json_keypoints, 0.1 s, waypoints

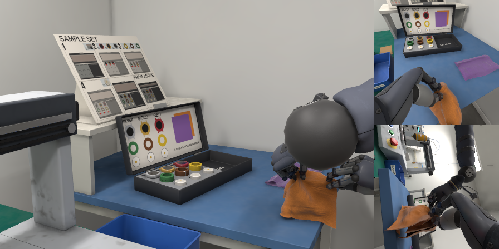R 410 73 102, 93 -9 -35, 30 73 61, 0, tips 13 39 125, 25 48 125, 7 52 126, -10 43 56, -22 42 51. L 496 88 107, -4 -57 -82, -97 -18 17, 0, tips 15 -36 125, 25 -49 125, 8 -49 126, -10 -43 56, -22 -42 51. Base. Camera 27 961 432, 69 -70 -20, -71 -70 0
{"right": {"points": [298.2, 83.1, 144.3, 407.1, 65.5, 96.2, 413.1, 80.1, 108.5], "thumb": [13.4, 39.0, 125.0], "index": [24.5, 48.3, 125.1], "middle": [6.7, 51.8, 126.1], "ring": [-10.0, 42.6, 55.7], "little": [-21.8, 41.7, 50.8]}, "left": {"points": [501.4, 157.3, 204.9, 486.6, 86.7, 108.6, 505.9, 90.2, 105.1], "thumb": [14.7, -35.5, 125.2], "index": [24.6, -48.6, 125.2], "middle": [8.0, -48.7, 125.7], "ring": [-10.2, -43.2, 55.9], "little": [-22.0, -41.9, 50.7]}, "base": [0.0, 0.0, 0.000]}

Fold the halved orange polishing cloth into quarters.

{"right": {"points": [290.0, 112.0, 123.1, 400.3, 88.6, 80.8, 406.1, 105.2, 91.9], "thumb": [16.5, 59.8, 116.7], "index": [20.9, 39.2, 121.5], "middle": [4.9, 41.8, 120.8], "ring": [-10.2, 42.9, 55.4], "little": [-21.4, 41.7, 50.8]}, "left": {"points": [490.5, 190.4, 183.3, 478.2, 112.3, 92.4, 497.6, 115.6, 89.2], "thumb": [16.6, -57.1, 117.6], "index": [21.2, -39.7, 122.2], "middle": [5.4, -40.5, 121.1], "ring": [-10.5, -43.1, 55.7], "little": [-21.3, -41.1, 51.4]}, "base": [-0.1, 0.0, -0.001]}
